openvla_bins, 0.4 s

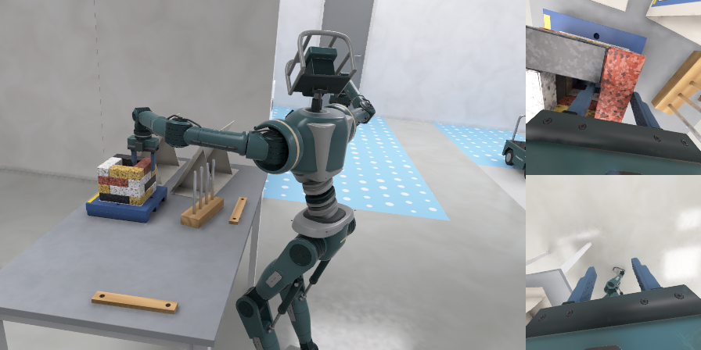R 401 -312 2233, -9 92 38, 99 12 -5, 63. L -474 -33 1648, -8 93 36, 99 12 -8, 63. Base. Camera 794, 8 -93 -37

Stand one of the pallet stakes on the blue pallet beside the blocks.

128 128 128 128 128 128 146 129 117 124 128 128 128 146 128 128 128
